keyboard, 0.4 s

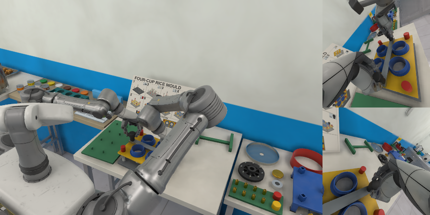R 63 755 860, 0 100 1, 99 0 16, 26, tips 15 29 134, 27 71 136, 7 71 135, -11 43 65. L -131 756 976, -1 100 1, -99 -1 -16, 26, tips 15 -29 134, 26 -72 135, 7 -71 135, -11 -44 65. Base. Camera 893, 1 52 85, 100 -3 0

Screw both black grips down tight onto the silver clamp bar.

R> f1 e45 x15 ring 0 1 -3 L> d1 e45 x15 ring 0 -1 -2
